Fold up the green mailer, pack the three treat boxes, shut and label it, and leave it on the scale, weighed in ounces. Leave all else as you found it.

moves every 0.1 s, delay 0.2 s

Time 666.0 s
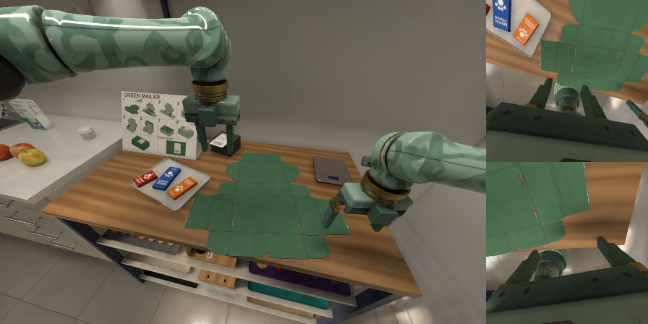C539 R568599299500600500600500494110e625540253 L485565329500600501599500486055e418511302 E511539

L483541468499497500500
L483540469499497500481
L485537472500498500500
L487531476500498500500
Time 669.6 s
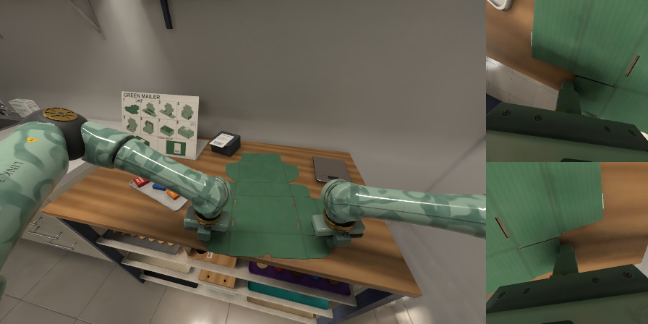C539 R568630301522598499597478495000e616555265 L472629307479598501598521495000e421540311 E511539

R496494500500500500500 L504494500500500500500
R495487500500500499500 L504486500500500501500
R493481499500500498500 L506481499500500502500
R491480499500500496500 L509479499500500504500
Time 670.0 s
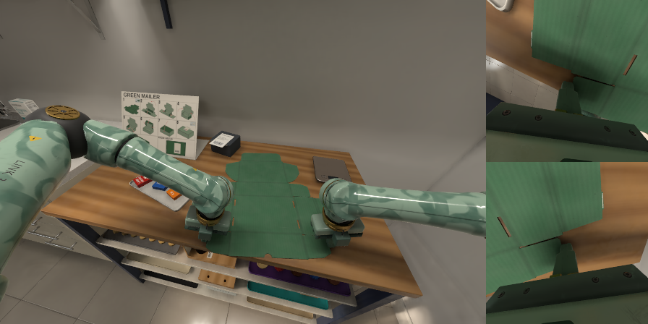C539 R568629301523597499597477495000e615554266 L472627306477597501597523494000e422540311 E511539

R486480499499500496500 L513479499500500504500
R483481500499500497500 L516480500500500504500e522486501
R479483500500500501500 L520483499500500499500e514493501
R476487500500500506500 L523487500500500493500
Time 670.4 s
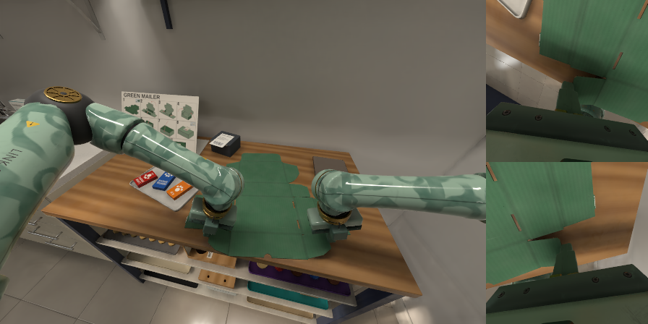C539 R565620301530595498595470495000e611547270 L476619306470595501595530495000e428532312 E511539

R476493500500500513500 L523493500500500487500
R475497500501500518500 L524497500500500483500
R476502501501500520500 L524502499499500481500
R476504501501500520500 L524504499499500480500
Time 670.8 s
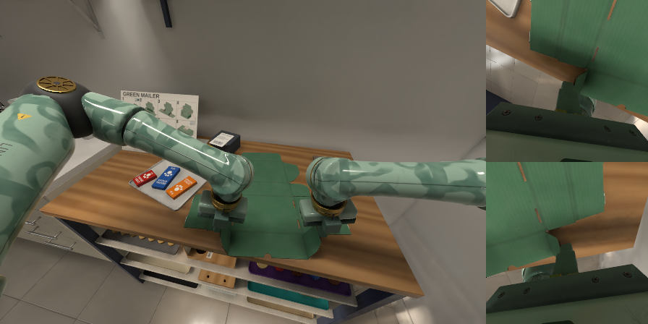C539 R555614301519598499598480495000e608543272 L485612305481598501598519494000e430529311 E511539

R476512500501500519500 L523513498500499480500
R477521500501500518500 L523522498500499482500
R478528501500500512500 L522528498499500488500
R481528501500500506500 L519529499500501494500
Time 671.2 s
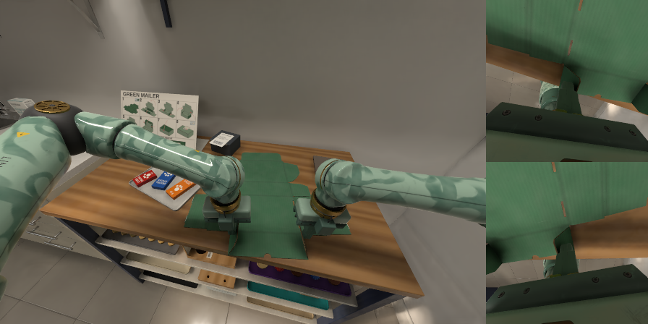C539 R546616302495600500600505495000e613552268 L494615305506600500600494495000e422538311 E511539

R489519500e493517499 L511520499
R498505499 L502505499
R508480498501500498500 L492480500500500502500
R517460499500500495500 L482460501500500505500
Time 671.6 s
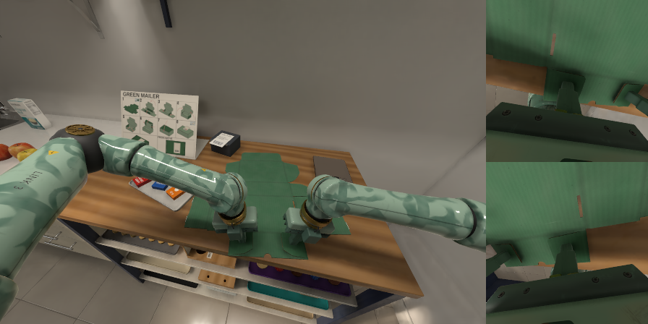C539 R539628302483599500598517495000e611563267 L502627305517599499598483494000e424550312 E511539

R526455503500500492500 L474454505501500508500
R532462509500500490500 L469461512501500509500
R531476526502500493500 L471476528502500507500
R526489543503500496500 L476489545503499504500
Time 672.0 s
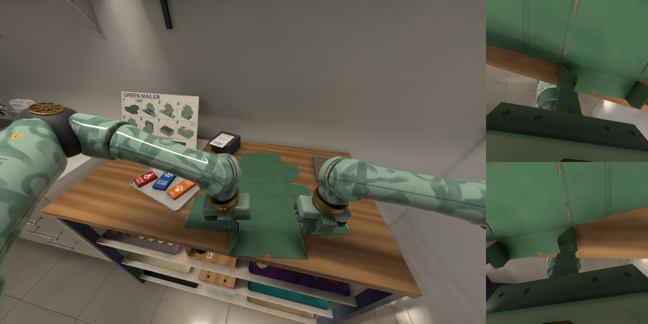C539 R547613303491600501599509495000e614553267 L493612307509600500599491494000e420539311 E511539

R524495553504501497500 L479495554504499503500
R523496555505501498500 L480496555505500502500
R523496553505500498500 L480497553505500502500
R523496552505500498500 L480496553505500502500
